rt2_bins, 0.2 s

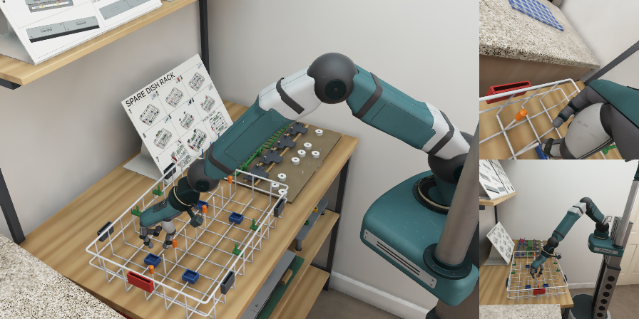R 469 527 121, 1 3 -100, 64 77 3, 11, tips 15 29 125, 15 65 126, 6 44 74. Base. Camera -331 896 998, 64 -50 -58, -61 -79 0

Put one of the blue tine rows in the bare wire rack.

0 128 128 128 128 128 128 171 128 114 130 128 143 130 127 131 145 128 128 128
